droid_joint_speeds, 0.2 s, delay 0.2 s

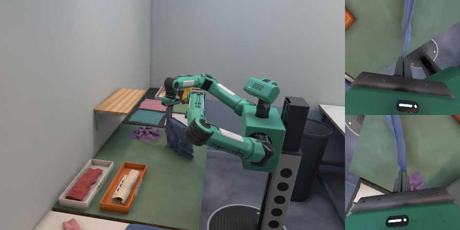R joints 114 26 -94 87 111 -98 -74, 603 -96 1044, 0 1 -100, 70 71 1, 2. L joints 119 32 -88 115 119 -94 40, 430 77 1046, 1 -1 -100, -71 -71 0, 2. Torso joints 485. Base. Camera 322 1537 1754, 15 -91 -39, -98 -18 5

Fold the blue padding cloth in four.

[-0.07, -0.13, -0.06, -0.15, -0.05, 0.08, -0.05, 0.97, -0.10, 0.11, -0.06, 0.00, -0.13, 0.01, -0.13, 0.97, 0.001, 0.000, 0.000, 0.00]
